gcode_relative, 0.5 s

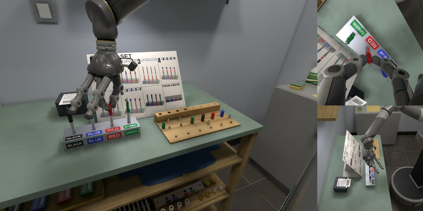R 663 18 135, -6 10 -99, -49 86 11, 7, tips 0 -18 176, 30 125 157, 0 13 179, -30 125 157. Camera 169 194 389, 69 -56 -46, -62 -79 3

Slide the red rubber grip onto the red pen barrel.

G91 G1 X0.3 Y-0.4 Z-3.7 A0.0 B0.0 C0.0 S0.0
